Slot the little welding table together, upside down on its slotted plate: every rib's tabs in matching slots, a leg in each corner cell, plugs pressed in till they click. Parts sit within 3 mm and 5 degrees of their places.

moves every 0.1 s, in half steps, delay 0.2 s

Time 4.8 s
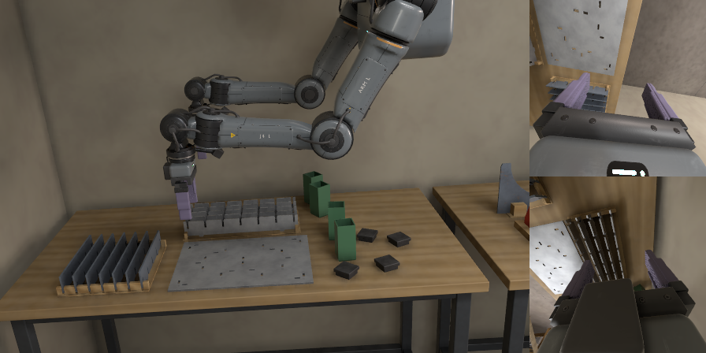C520 R440629663500600500501500600094e530583658 L443630546500600500499500400094e532585536

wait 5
R511494496499498504500e512508490
R524488490501498508500
R539484486500498510500
R548478481500496514500
R558470477499494518500
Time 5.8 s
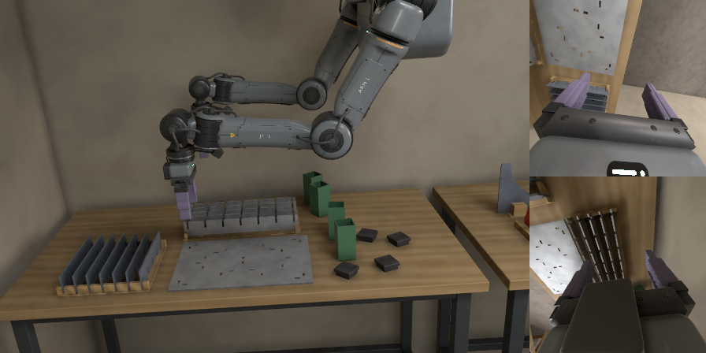C520 R442628663497600500500500600094e533585656 L443630546500600500499500400094e532585537

R569466472499492520500
R576462467501492522500
R580458466500492524500
R578460468499492522500
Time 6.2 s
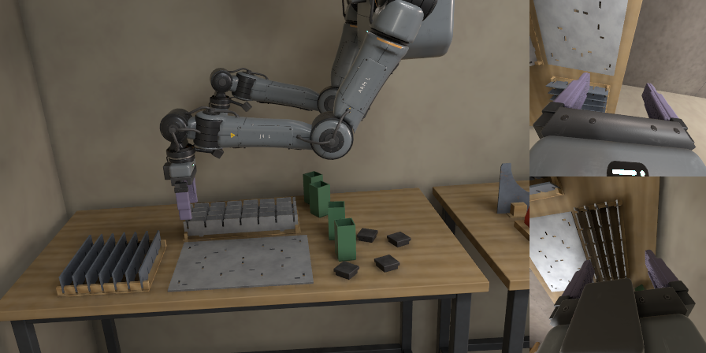C520 R453623658486599499497500600094e550592651 L443630546500600500499500400094e532585537

R574462469499492522500
R563466473499492520500
R552474478500494514500
R537480482500496510500e554494492
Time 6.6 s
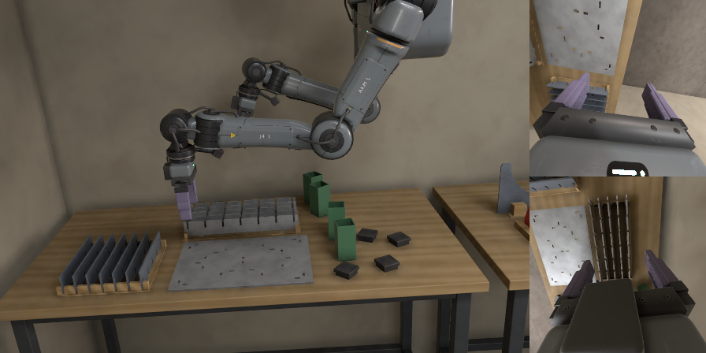C520 R472613651466594498490499599094e573595645 L443630546500600500499500400094e532585537

R526486488501496508500e539494494
R515492494
R504498499500500502500
hold
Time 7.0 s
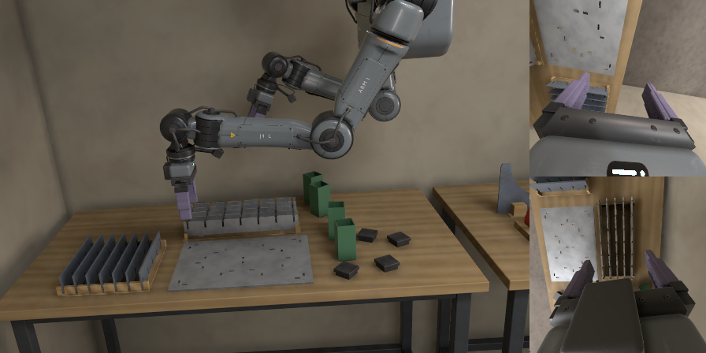C520 R481608647457590496486498599094e586594644 L443630546500600500499500400094e532585537

hold
hold
B500501496
B499504490
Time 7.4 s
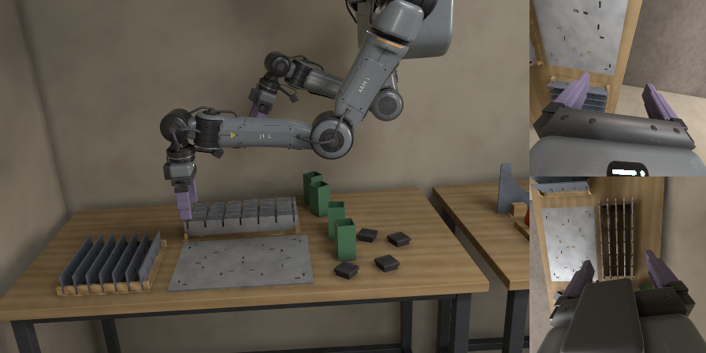C520 R482607647457590496486498599094e587594644 L443630546500600500499500400094e532585537

B498507482
B497510474
B496513467
B496516461
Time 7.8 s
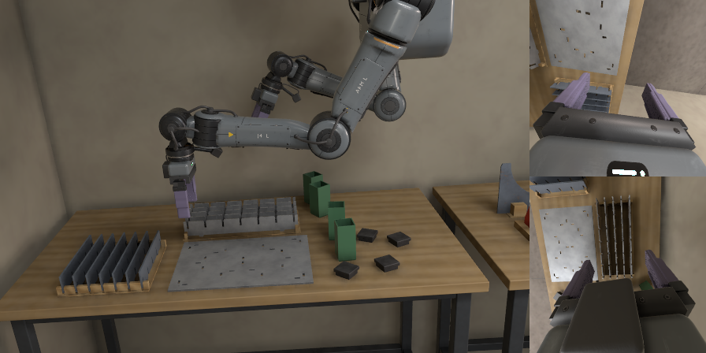C520 R484607648457590497489498599094e589594642 L442630549500600500496500400094e531585536

B496518454
B495520448
B494522443
B494524438
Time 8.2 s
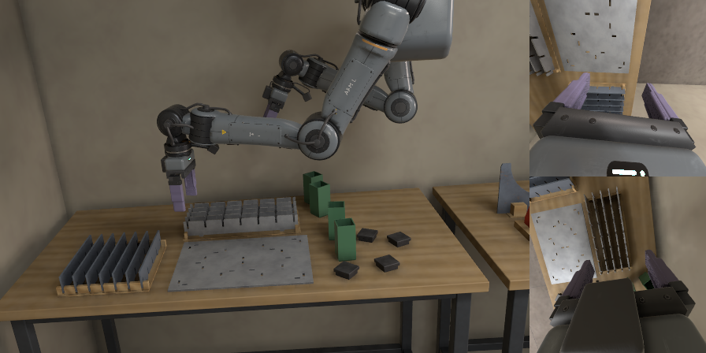C520 R494607654457590503503498600094e596594635 L439630561500600500482500402094e526585536

B494526432
B494528428
B494529425
B493530423
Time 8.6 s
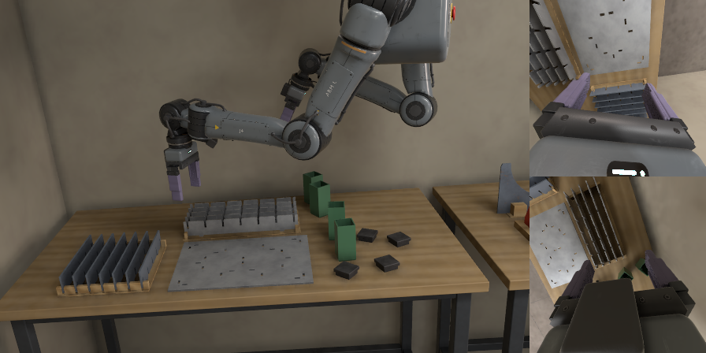C520 R510607659458590512523498597094e606594621 L437630580500600500463500407094e518585538

B493531421
B493532419
B493532419
B493532419
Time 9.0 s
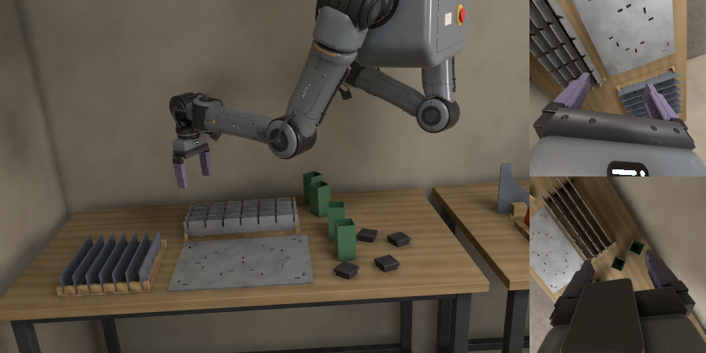C520 R530607662462590522546498589094e614594601 L441630601500600500442500419094e509585542

B493532419
R500500500 B493531419
B494530422
B494529425
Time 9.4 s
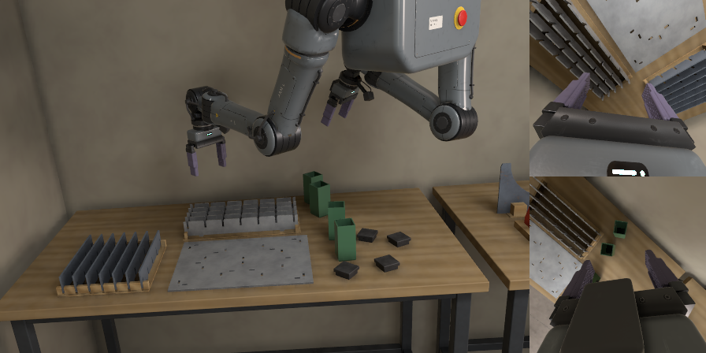C520 R551607659469590530566498575094e617594579 L449630623500600500423500436094e501585548

B494528428
B494527432
B494525437
B494523441
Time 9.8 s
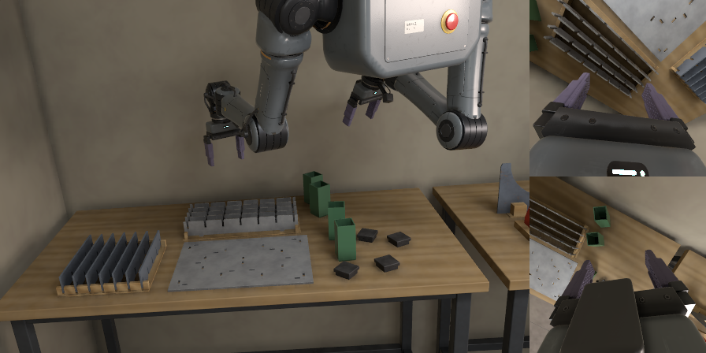C520 R569607652476590537582498558094e615594559 L462630640500600500411500455094e495585556

B495520446
B495518453
B496516460
B497513466
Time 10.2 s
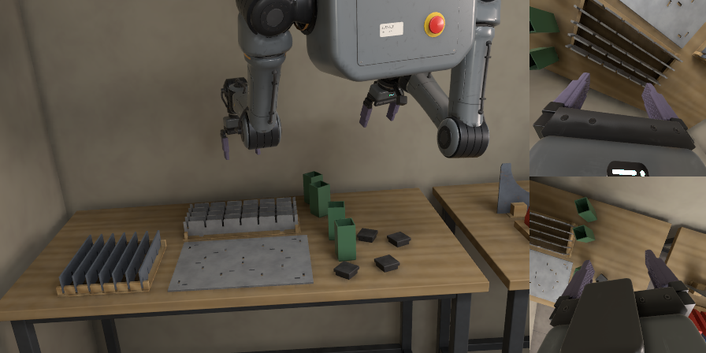C520 R581607644483590540591498542094e610594544 L474630651500600500404500471094e491585562

B497510472
B498508480
B499505488
B499502495
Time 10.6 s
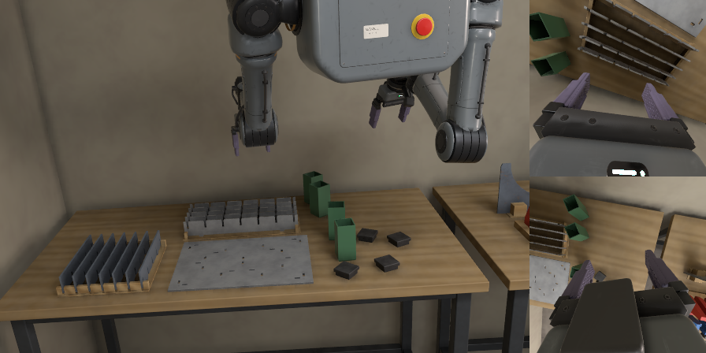C520 R588607638487590542594498533094e606594535 L481630656500600500402500481094e490585567

hold
hold
hold
hold
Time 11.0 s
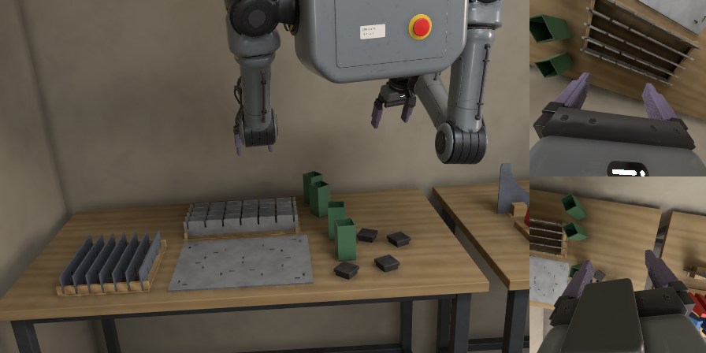C520 R588607637488590542595498532094e605594533 L482630657500600500402500482094e489585567

R500508500e500508500 L500508500e500508500
R500524500e500524500 L500524500e500524500
R500538500e500538500 L500538500e500538500
R500548498e505542497 L500548498e500542500
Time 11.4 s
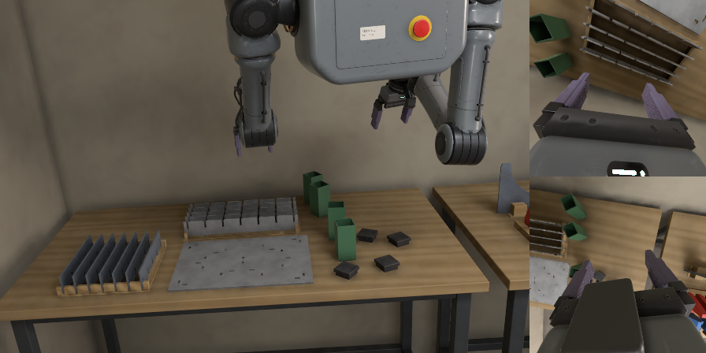C520 R588609638488590542595498532094e606595533 L482631657500600500402500482094e489585567

R500550500e507540497 L500550500e500542498
R500544500e502540498 L500544500e500540500
R500540500e500540500 L500540500e500540500
R500538500e498540500 L500538500e500540500
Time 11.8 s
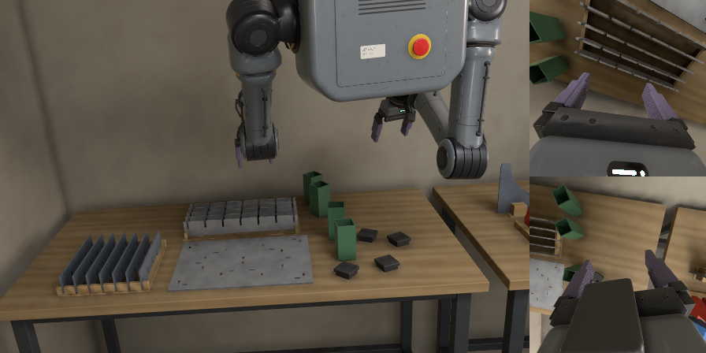C520 R589620637488590542595498532094e607603533 L482642657500600500402500482094e489594567

R500534500e496540501 L500534500e500540500
R500522500e491534505 L500522500e500534502
hold
hold
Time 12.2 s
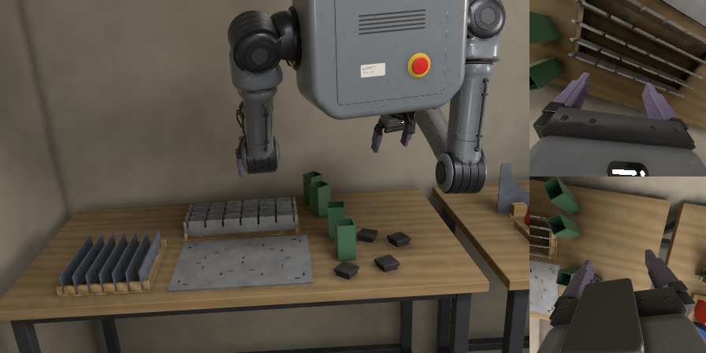C520 R588627637488590542595498532094e606612533 L482649657500600500402500482094e489603567

hold
R500502500
hold
L500500500
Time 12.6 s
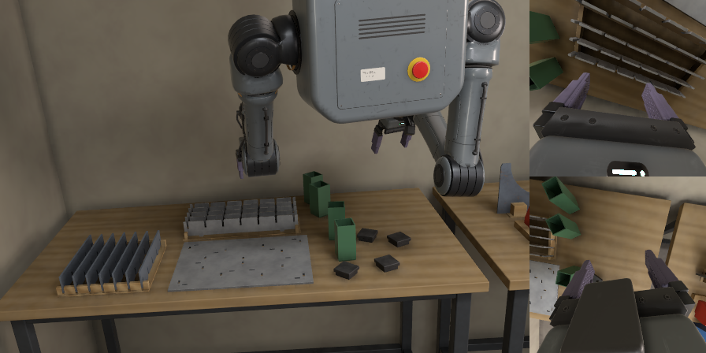C520 R588628637488590542595498532094e605614533 L482650657500600500402500482094e489605567

hold
R500500500
hold
L500500500500500500460e509498506
L500490500500500500460
L500478500500500500460
L500474500
L500474500500500500460
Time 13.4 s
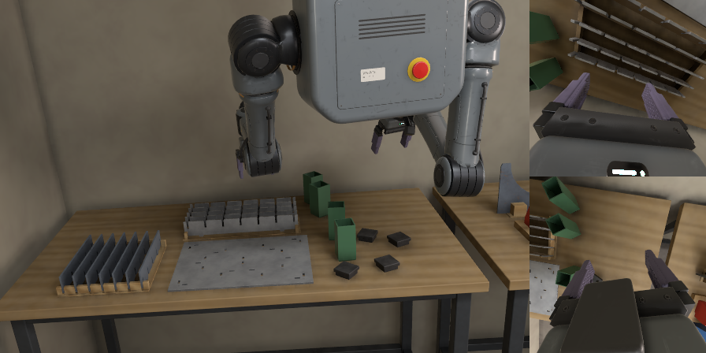C520 R588628637488590542595498532094e605614533 L482649657500600500402500482094e491605568

L500484500500500500460
L500494500500500500470
L500500500
hold
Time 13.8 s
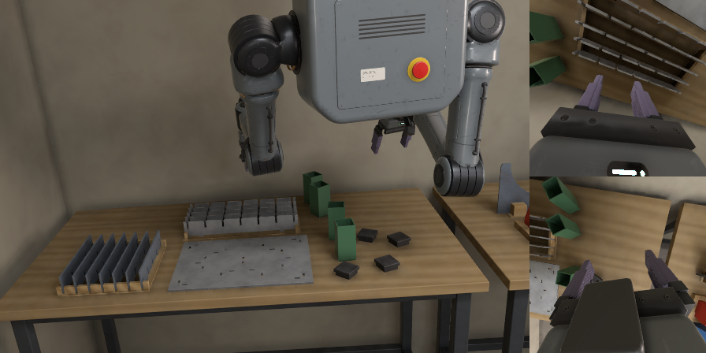C520 R588628637488590542595498532094e605614533 L482644657500600500402500482044e492604569

hold
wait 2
L497498504502502500500
L496494510505506505500
L493490517507512509500
